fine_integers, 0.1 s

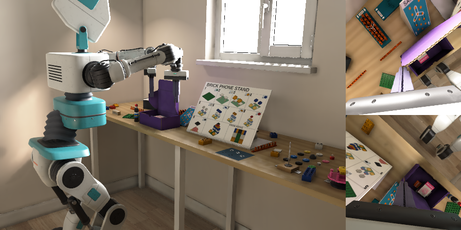R 568 -103 164, 2 0 -100, -54 84 -1, 2. L 566 134 165, 2 0 -100, -52 -85 -1, 2. Base. Camera -599 -1511 480, 62 76 -21, 78 -63 1
56778,-10257,16395,-8802,29973,-78,199,56579,13403,16522,-30158,8458,-269,215,0,0,0

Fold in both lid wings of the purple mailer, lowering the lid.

56274,-9634,16354,-6376,30351,-118,300,56084,12864,16418,-30708,6195,-603,398,-2,-1,3
